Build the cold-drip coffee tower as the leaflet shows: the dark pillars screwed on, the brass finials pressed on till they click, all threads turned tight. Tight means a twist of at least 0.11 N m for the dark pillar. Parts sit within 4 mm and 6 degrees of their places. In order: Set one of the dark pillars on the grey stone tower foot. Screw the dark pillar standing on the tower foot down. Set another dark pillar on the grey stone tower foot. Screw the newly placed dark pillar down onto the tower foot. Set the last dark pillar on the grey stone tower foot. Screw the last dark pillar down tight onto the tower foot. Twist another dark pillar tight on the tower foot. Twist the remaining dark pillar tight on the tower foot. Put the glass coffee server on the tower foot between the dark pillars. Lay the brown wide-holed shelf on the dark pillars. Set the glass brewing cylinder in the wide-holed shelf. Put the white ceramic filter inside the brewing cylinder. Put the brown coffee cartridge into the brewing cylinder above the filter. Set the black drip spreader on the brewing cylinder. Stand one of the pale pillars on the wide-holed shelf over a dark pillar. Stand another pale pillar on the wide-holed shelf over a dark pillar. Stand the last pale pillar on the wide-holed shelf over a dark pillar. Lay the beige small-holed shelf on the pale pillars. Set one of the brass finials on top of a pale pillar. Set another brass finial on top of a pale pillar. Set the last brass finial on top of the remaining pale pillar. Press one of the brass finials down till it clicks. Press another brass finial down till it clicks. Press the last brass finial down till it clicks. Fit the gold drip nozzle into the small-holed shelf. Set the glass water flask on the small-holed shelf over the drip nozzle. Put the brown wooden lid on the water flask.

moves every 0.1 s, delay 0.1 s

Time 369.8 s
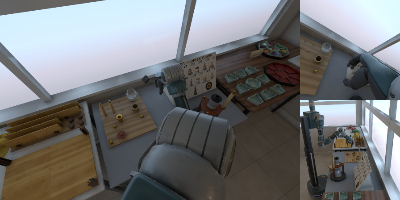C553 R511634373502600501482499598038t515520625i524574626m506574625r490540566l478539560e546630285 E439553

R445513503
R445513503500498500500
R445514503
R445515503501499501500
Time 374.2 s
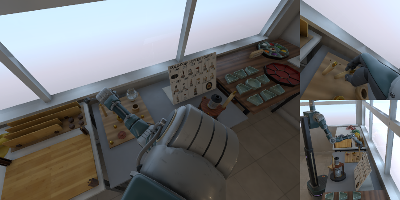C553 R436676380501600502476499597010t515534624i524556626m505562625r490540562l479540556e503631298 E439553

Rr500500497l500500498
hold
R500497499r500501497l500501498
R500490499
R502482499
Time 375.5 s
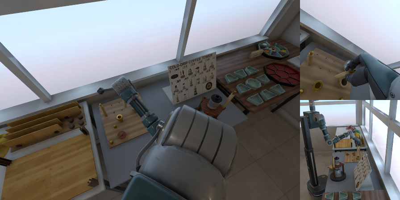C553 R462657380501600502476498597010t515534624i524556625m506562625r490543556l478542551e522632296 E439553

R553483499
R553483499
R553483500
R553483500
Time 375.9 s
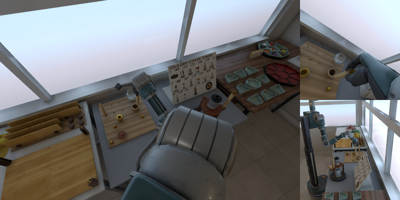C553 R484649380501600502476498597010t515534624i524556625m506562625r490543556l478542551e537631294 E439553

R553483500
R553483499
R553484499
R553485499
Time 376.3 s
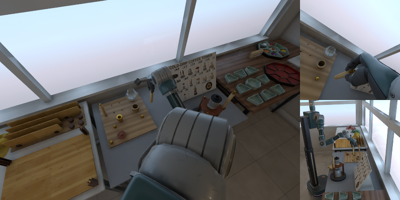C553 R506642380501600502476499597010t515534624i524556625m506562625r490543556l478542551e550628290 E439553

R553485500
R553484500
R553485500
R553486499
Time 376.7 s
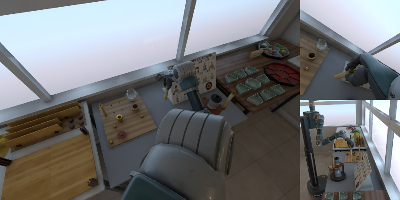C553 R528636381501600502476499597010t515534624i524556625m506562625r490543556l478542551e561623286 E439553

R553486499
R552486500
R552487500
R553488500499499499500
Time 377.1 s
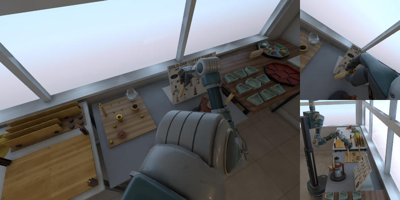C553 R551630381501600501476499597010t515534624i524556625m506562625r490543556l478542551e569618284 E439553

R553489499
R553490500500500500500
R550494499
R545498500t501515495i498491497m500490496
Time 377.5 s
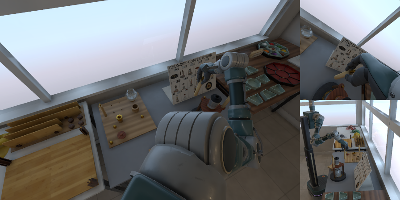C553 R576625381501600500475500597010t515534624i524556625m506562625r490543556l478542551e577610283 E439553

R530505500
R515510500
R504509499
hold
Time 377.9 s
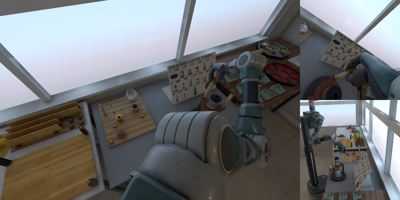C553 R587627381501600500475500597010t515534624i525555626m506562625r490543556l478542551e579609283 E439553

hold
hold
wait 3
R497500500
hold
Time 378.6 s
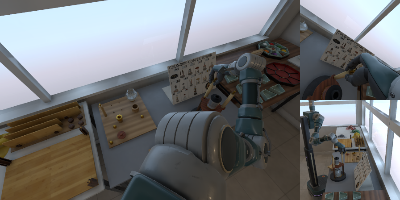C553 R588628381501600500475500597010t515534624i525555626m506562625r490543556l478542551e579609283 E439553

R497499500
hold
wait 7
R498500499501500499500
R497502499
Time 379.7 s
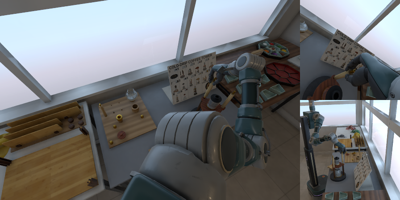C553 R587628381501600500475500597010t515534624i525555626m506562625r490543556l478542551e578609283 E439553

R495504498502500498500
R495504497503500498500
R496504497
R498504498
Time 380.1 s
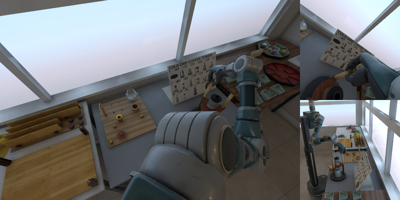C553 R586630381503600503475498597010t515534624i525555626m506562625r490543556l478542551e577611280 E439553

R499504500
R499505500
R498505500
R498505499
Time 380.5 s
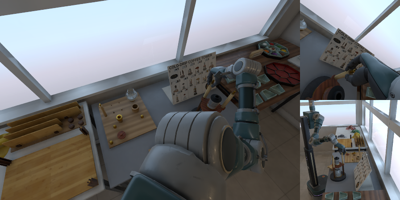C553 R586632381503600504475497597010t515534624i525555626m506562625r490543556l478542551e577612280 E439553

R498505499
R499505499
R499504499
R499504499
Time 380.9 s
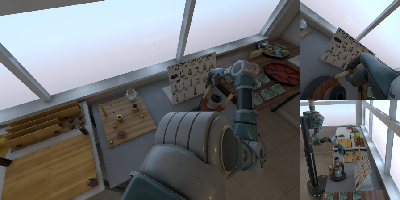C553 R586634380503600504475497597010t515534624i525555626m506562625r490543556l478542551e576612279 E439553

R498503500
R499499500
R499499500
hold
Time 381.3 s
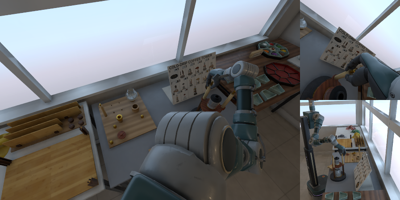C553 R587635381504600504475497597009t514534624i525555625m506562625r490543556l478542551e576613280 E439553

hold
hold
hold
Rt503514496
R498500499t501507498i498496498m500495498
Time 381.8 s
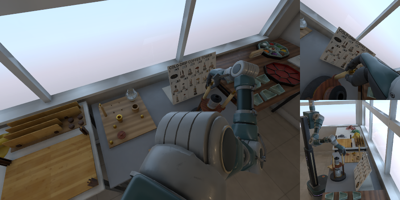C553 R586635381503600504475497597009t514534624i525555625m506562625r490543556l478542551e576612279 E439553

Rt499500500i500501500m500501500
Rt500499500
Rt500499500i500502500m500502500
Rt500498500i500502500m500502500
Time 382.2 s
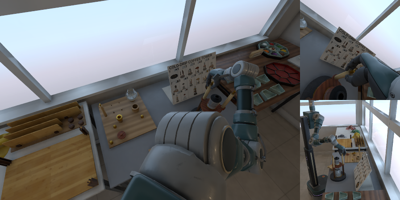C553 R586635381503600504475497597013t514532624i525556626m506564625r490543556l478542551e576613279 E439553

Rt500497500i500504500m500503500
Rt500491500i500513500m500508500r500499502l500499501
Rt501489500i500515500m500510500r500498506l501498505
Rt501492500i499512500m500507500r500498504l500499504
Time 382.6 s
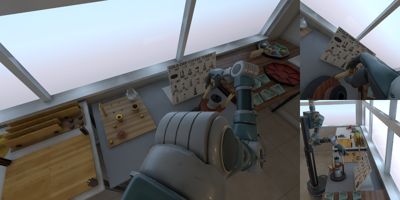C553 R586635380503600504475497597030t514525624i525568625m506571625r490542558l478540552e576613279 E439553

Rm500502500r500499507l500499503
Rr500499505l501498503
Rr500499505
R498494500r500500502l501499503
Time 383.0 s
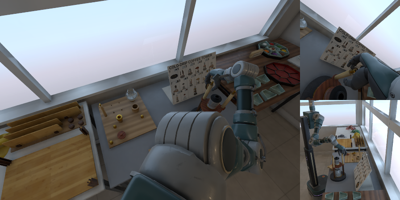C553 R586635380503600504475497597038t515521624i524573626m506574625r490540565l479538557e576613279 E439553

R498485500r500500501
R495474500
R488466499l500501501
R473472499
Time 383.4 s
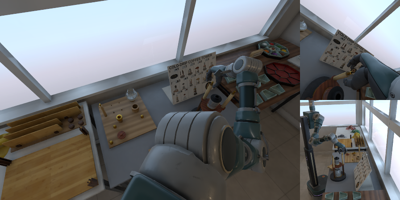C553 R585627381503600504475497597038t515521624i524573626m506574625r490540566l479538559e577611280 E439553

R456487498500499499500
R445500497
R442505497499499500500
R443507497499499501500
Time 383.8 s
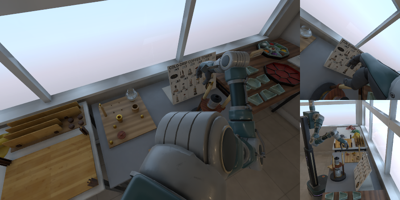C553 R567623380504600504474497597038t515521624i524573626m506574625r490540566l479539559e576612281 E439553

R443508497500498501500
R443509497
R443509497500499500500
R444510497499499500500
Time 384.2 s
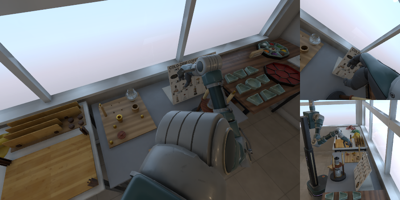C553 R544627379504600504473497596038t515521624i524573626m506574625r490540566l479539559e571617283 E439553

R444510498499498501500
R444511497
R444511497500498500500
R444511496500498500500
